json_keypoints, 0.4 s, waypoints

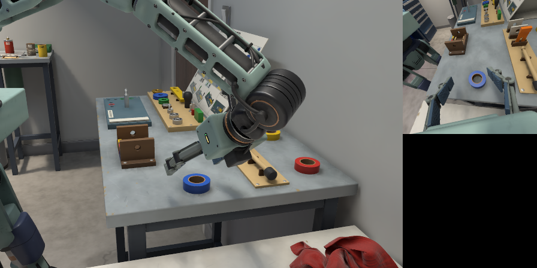R 509 -96 71, -36 67 -64, 88 47 -1, 96. Base. Camera 470 -800 392, 7 94 -35, 100 -6 2
{"arm": {"points": [552.1, -176.7, 148.1, 457.5, -122.8, 71.1, 560.2, -68.6, 70.5]}, "base": [0.0, 0.0, 0.000]}

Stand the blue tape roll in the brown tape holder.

{"arm": {"points": [556.1, -175.5, 107.9, 465.8, -107.7, 37.2, 573.1, -63.5, 37.8]}}
